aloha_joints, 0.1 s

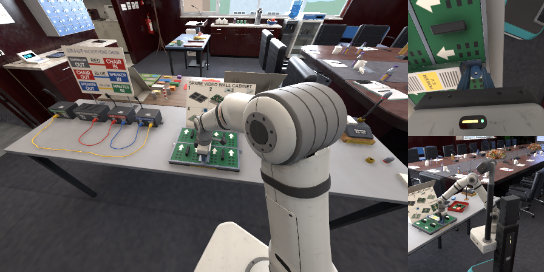R joints -57 27 107 0 46 124, 335 427 851, 0 0 -100, -92 -39 0, 25. Torso joints 395. Base. Camera -10 195 1428, 58 39 -71, 56 -83 0
[-0.999, 0.475, 1.863, 0.002, 0.807, 2.165, 0.23, 0.395, 0.000, 0.000, 0.000]

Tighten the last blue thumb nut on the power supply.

[-1.001, 0.472, 1.865, -0.004, 0.800, 2.304, 0.00, 0.395, 0.000, 0.000, 0.000]
